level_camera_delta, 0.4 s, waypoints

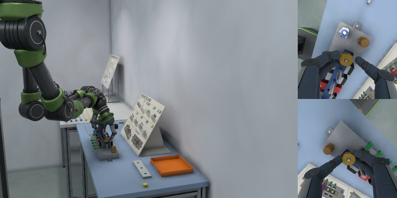R -224 563 1622, 0 100 0, -89 0 47, 20, tips 0 -18 144, 12 19 146, -12 19 146. L -289 562 1836, 0 100 0, 80 0 60, 34, tips 0 26 145, 12 -25 146, -12 -25 147. Base. Camera 1453, 0 21 98, 100 0 0

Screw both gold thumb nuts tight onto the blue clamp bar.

R500500500500497500486t500501500i500500500m500499499 L500500500500500500490t500496500i500504500m500505500 B500500500
